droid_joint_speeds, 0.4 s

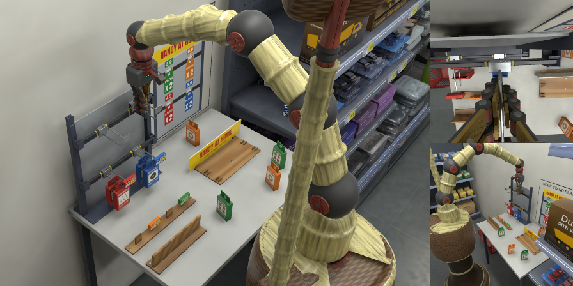R joints -16 26 23 70 -1 59 -2, 697 187 365, 3 -1 -100, 32 -95 2, 3. Torso joints 304. Camera -554 788 1447, 61 -44 -66, -54 -84 6

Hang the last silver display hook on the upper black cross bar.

[0.00, -0.01, 0.06, 0.05, 0.00, -0.17, 0.00, 1.00, 0.000]
